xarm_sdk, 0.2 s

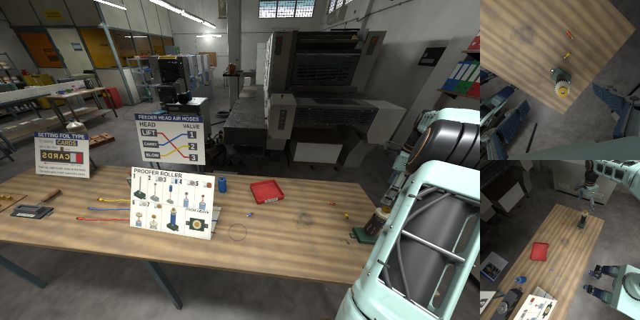R 509 -373 280, -2 -3 -100, 78 -63 0, 138. Base. Camera 8 145 730, 82 9 -56, 11 -99 0
arm.set_servo_cartesian([508.6, -372.9, 279.7, 179.8, 2.4, 50.8])
arm.set_gripper_position(850)
base.move(0.0, 0.0, 0.0)

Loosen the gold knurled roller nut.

arm.set_servo_cartesian([500.5, -389.8, 273.2, 179.9, 0.7, 45.5])
base.move(-0.1, -0.3, 0.0)
